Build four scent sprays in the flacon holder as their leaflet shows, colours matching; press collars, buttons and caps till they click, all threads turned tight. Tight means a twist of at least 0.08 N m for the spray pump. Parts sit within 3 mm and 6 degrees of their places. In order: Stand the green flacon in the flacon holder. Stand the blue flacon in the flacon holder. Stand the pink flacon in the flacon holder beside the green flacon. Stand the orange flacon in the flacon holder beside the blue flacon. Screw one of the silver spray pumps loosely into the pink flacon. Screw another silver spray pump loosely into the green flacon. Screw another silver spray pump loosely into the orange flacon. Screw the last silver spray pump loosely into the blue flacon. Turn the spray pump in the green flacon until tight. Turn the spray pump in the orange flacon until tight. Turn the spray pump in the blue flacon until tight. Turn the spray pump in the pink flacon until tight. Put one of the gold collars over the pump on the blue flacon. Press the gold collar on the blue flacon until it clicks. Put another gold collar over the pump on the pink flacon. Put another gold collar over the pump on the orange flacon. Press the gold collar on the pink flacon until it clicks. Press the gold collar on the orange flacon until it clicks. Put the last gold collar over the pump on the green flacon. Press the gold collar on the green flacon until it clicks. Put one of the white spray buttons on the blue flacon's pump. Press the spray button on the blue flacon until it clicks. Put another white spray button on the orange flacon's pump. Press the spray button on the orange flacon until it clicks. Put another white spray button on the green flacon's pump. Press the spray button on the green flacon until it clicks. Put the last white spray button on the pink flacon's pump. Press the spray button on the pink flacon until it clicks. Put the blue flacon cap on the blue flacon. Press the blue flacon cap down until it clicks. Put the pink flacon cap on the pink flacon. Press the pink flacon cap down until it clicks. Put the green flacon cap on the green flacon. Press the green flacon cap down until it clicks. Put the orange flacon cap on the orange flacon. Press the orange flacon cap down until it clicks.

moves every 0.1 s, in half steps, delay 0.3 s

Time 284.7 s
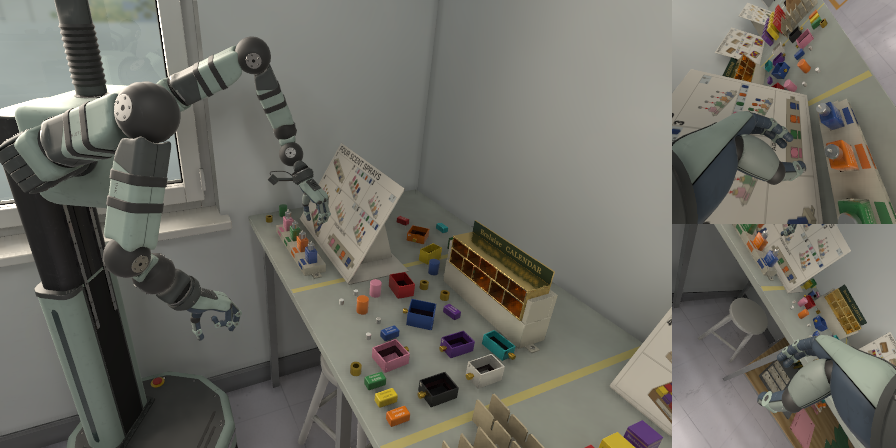C527 R442653427500600500582500557048t513509605i520569605m506570605r492533555e429542419 L487648546500600500412500547029t513482605i520440605m505439605r491466556e445536555

L490498525500428500500
L488498525500426500500
L488496525502426500500
L486496525502428500500
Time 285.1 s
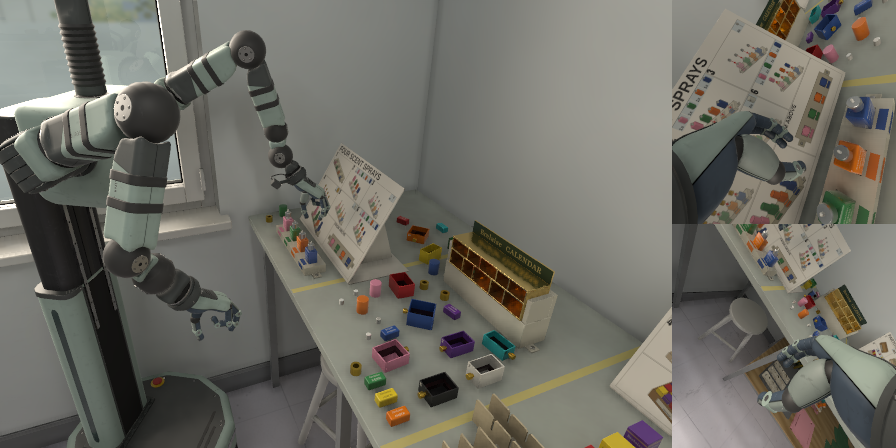C527 R442653427500600500582500557048t513509605i520569605m506570605r492533555e429542419 L486648551500600499400500498029t513482605i520440605m505439605r491466556e444533547

L484498523500426500500
L484498523500426500500
L484498523500426500500
L482498524500426500500
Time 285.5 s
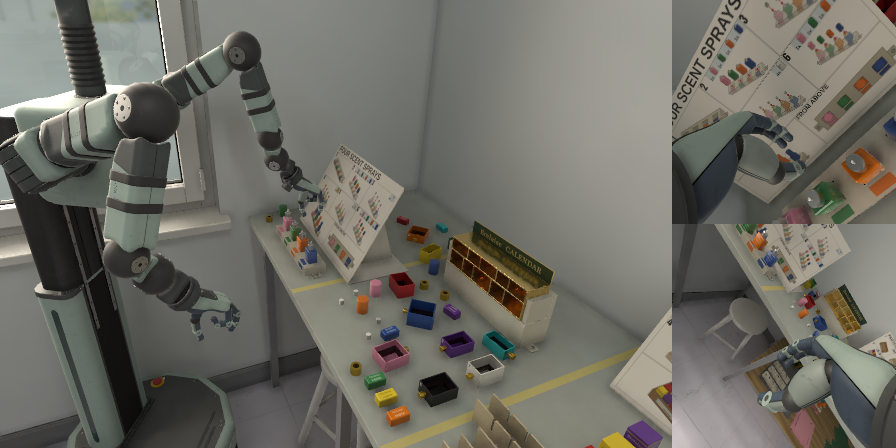C527 R442653427500600500582500557048t513509605i520569605m506570605r492533555e429542419 L484648556500600500411500454029t513482605i520440605m505439605r491466556e443533538

L480498522500426500500
L478498520502428500500
L476498520502428500500
L476498520500428500500
